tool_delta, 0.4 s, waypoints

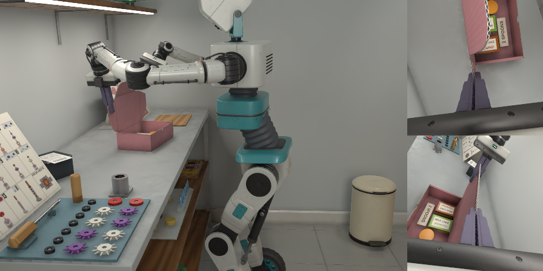R -312 241 1933, -46 53 -71, -88 -38 29, 2. L -401 330 1712, 8 97 22, 95 -1 -31, 2. Base. Camera 512, -1 25 97, 100 3 0

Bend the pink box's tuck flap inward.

R495481503469501455498 L499501500499500498499 B500500500
